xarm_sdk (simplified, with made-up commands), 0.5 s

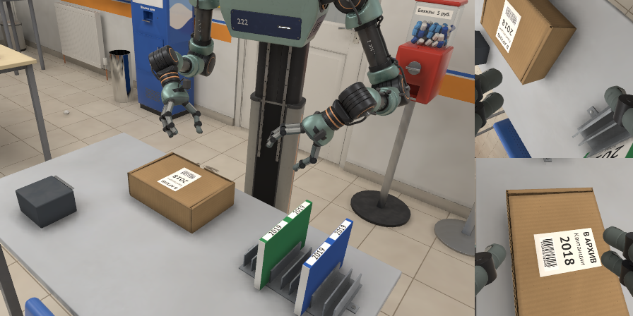R 387 -130 220, 40 56 -72, 90 -37 21, 83, tips 0 -51 146, 12 50 147, -12 50 147. L 394 183 226, 16 -66 -74, -24 70 -67, 88, tips 0 53 145, 12 -51 147, -12 -53 147. Base. Camera 1307 410 732, -81 -32 -49, -40 92 6
right.set_servo_cartesian([386.8, -129.9, 219.8, 163.5, -41.0, 78.5])
right.set_gripper_position(562)
right.move_thumb(0.0, -50.8, 145.7)
right.move_index(11.5, 49.6, 146.9)
right.move_middle(-11.5, 49.7, 146.6)
left.set_servo_cartesian([394.3, 182.7, 226.1, -137.7, -2.9, -163.5])
left.set_gripper_position(594)
left.move_thumb(0.0, 53.3, 145.4)
left.move_index(11.5, -51.4, 146.8)
left.move_middle(-11.5, -52.6, 147.0)
base.move(0.0, 0.0, 0.0)

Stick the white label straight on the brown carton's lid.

right.set_servo_cartesian([392.0, -143.5, 238.9, 159.4, -38.3, 80.7])
right.set_gripper_position(564)
right.move_index(11.5, 49.9, 146.9)
right.move_middle(-11.5, 49.6, 146.9)
left.set_servo_cartesian([394.4, 182.6, 225.9, -137.7, -2.9, -163.4])
left.move_thumb(0.0, 52.8, 145.4)
left.move_index(11.5, -51.1, 146.6)
left.move_middle(-11.5, -52.3, 147.0)
base.move(0.2, 0.0, 0.0)
